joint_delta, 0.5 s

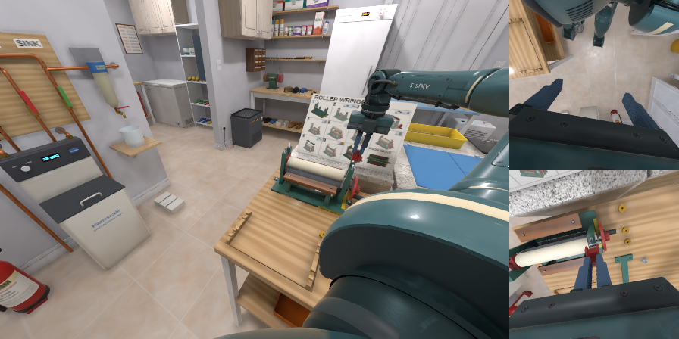R joints 24 115 -35 79 -67 87 44, 281 -657 238, -1 -1 -100, -93 -37 1, 9. L joints 153 38 -101 113 -34 98 -106, 261 124 418, 0 0 -100, 0 100 0, 110. Torso joints 385. Base. Head -39 34. Camera 99 -55 511, 64 -51 -57, -62 -78 0

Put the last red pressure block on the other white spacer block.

R511494467514497469502491 B500500500
